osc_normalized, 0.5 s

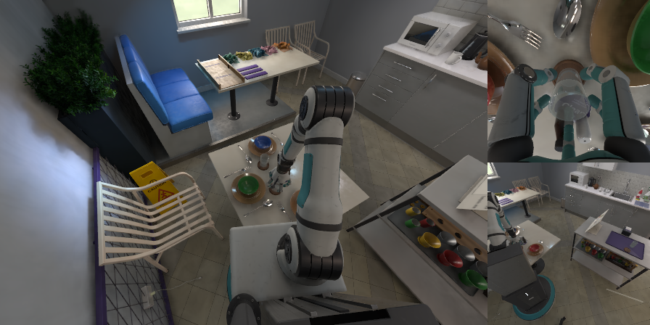R 469 -64 75, 0 0 -100, 100 -3 0, 70, tips 0 -43 147, 41 -14 147, 26 35 147, -25 34 147, -40 -13 147. Base. Head -5 54. Camera 15 180 947, 58 -5 -81, -9 -100 0

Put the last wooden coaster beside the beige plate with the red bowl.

[0.001, -0.002, 0.075, 0.000, 0.000, 0.000, 0.06, 0.000, 0.000, 0.000, -0.003, 0.000, -0.006, 0.000, 0.000, 0.000, -0.003, 0.001, -0.006, 0.000, 0.000, 0.000, 0.000, 0.000, 0.000, 0.000, 0.000]
